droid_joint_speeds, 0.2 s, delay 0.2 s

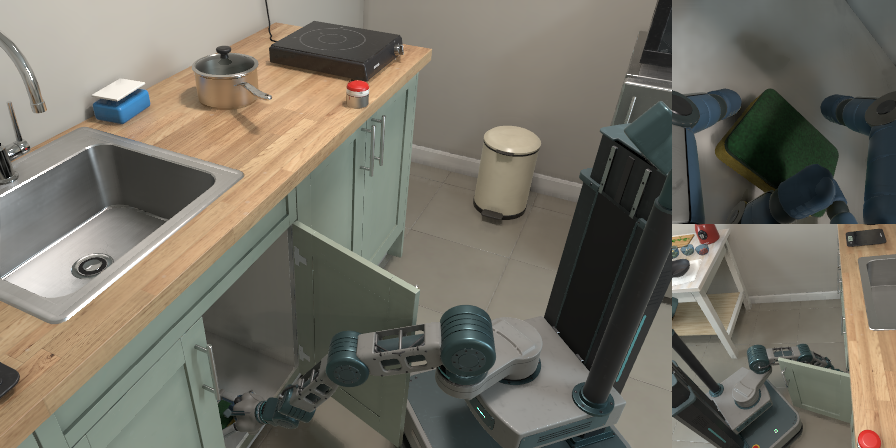R joints -17 41 102 53 18 -27 111, 724 -288 187, 58 -57 -58, -71 -71 -1, 101, tips 0 -62 158, 55 0 158, 0 59 159, 24 0 99. Torso joints 159. Camera 752 794 1600, -25 -77 -58, -95 31 0

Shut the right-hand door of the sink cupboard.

[0.00, 0.00, 0.00, 0.00, 0.00, 0.00, 0.00, 0.30, 0.000, 0.000, 0.000, 0.000, 0.000, 0.000, 0.000, 0.014, -0.005, 0.000, 0.000, 0.000, 0.000]
